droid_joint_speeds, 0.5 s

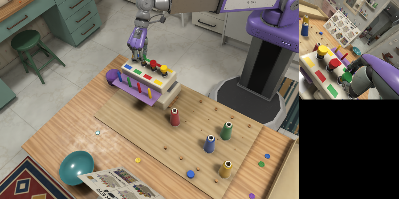R joints 36 101 198 29 -77 -52, 707 -346 259, 0 0 -100, 96 27 0, 24, tips 15 28 122, 24 66 123, 6 67 122, -8 29 64, -17 31 56. Torso joints 693. Base. Camera 1230 266 1037, -37 -45 -81, -65 75 -11

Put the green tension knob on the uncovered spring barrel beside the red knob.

[-0.30, 0.02, -0.080, -1.31, 0.32, 2.27, 0.91, 0.000, 0.000, 0.000, 0.000, 0.000, 0.000, 0.000, 0.000, 0.000, 0.000, 0.000, 0.000, 0.000, 0.000, 0.000, 0.000, 0.000, 0.000, 0.000]
